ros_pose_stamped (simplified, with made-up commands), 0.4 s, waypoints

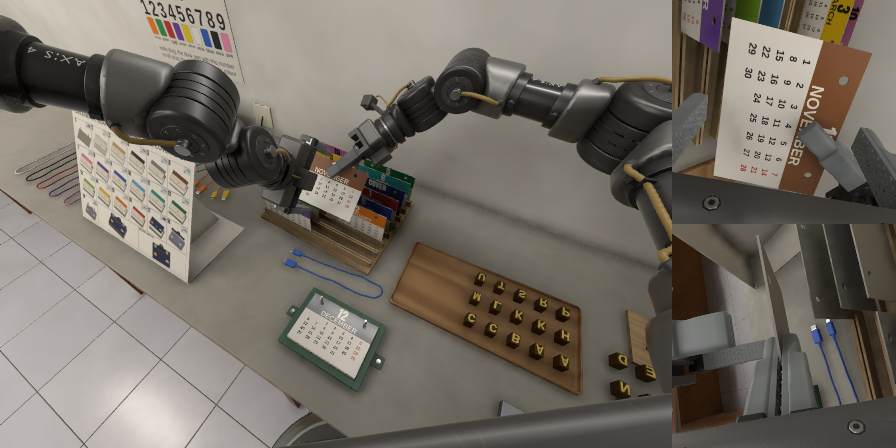R 586 -55 211, -8 79 -60, 58 -45 -68, 1. L 559 -11 214, 56 -44 -70, 56 -43 71, 110. Base. Head -6 50. Camera 128 -8 584, 64 -7 -76, -11 -99 0
right_pose: {position: {x: 0.5862, y: -0.0554, z: 0.2108}, orientation: {x: -0.847, y: -0.291, z: -0.101, w: 0.434}}
right_gripper: {position: 0.0010}
left_pose: {position: {x: 0.5591, y: -0.0107, z: 0.2136}, orientation: {x: 0.829, y: 0.406, z: 0.169, w: 0.346}}
left_gripper: {position: 0.1100}
base: {forward: 0.0000, left: 0.0000, turn_left: 0.000}
head: {pan: -0.109, tilt: 0.866}

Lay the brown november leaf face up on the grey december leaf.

right_pose: {position: {x: 0.5883, y: -0.0554, z: 0.2102}, orientation: {x: -0.844, y: -0.285, z: -0.094, w: 0.444}}
right_gripper: {position: 0.0000}
left_pose: {position: {x: 0.5650, y: -0.0158, z: 0.2088}, orientation: {x: 0.827, y: 0.405, z: 0.172, w: 0.350}}
base: {forward: -0.0001, left: 0.0000, turn_left: 0.000}
head: {pan: -0.111, tilt: 0.866}
